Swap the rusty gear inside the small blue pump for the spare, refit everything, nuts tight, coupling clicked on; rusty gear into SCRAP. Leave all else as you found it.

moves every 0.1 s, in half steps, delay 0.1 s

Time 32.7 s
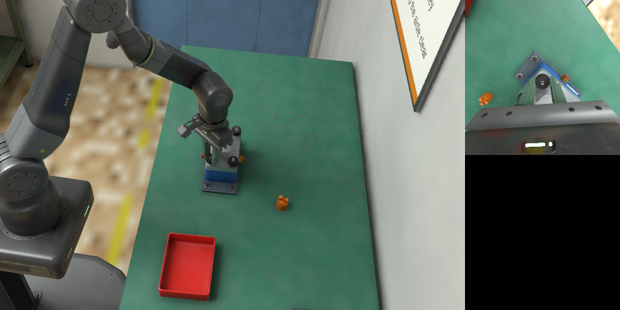C548 R503768488500600500433500574027e443639473

hold
R498500499502474501500
R498500499502430501500
R500500500500400500500
R498500499500392500500
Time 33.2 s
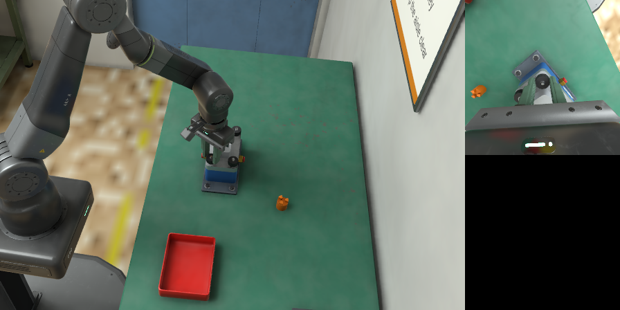C548 R503768488500600500417500556027e443639473

R498500499500390500500
R498500499500390500500
R498500499500390500500
R498500499500390500500
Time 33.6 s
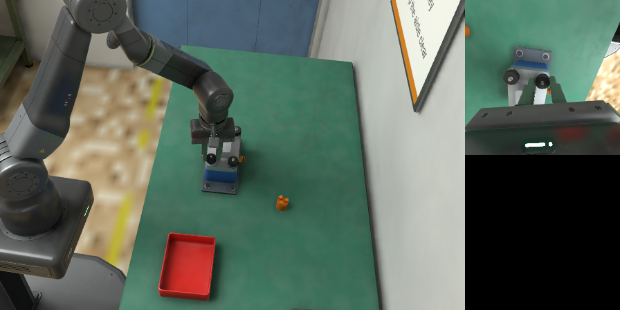C548 R503768488500600500403500477027e443639473

R498500499500388500500
R498500499500388500500
R497500501500388500500
R496500498500390500500
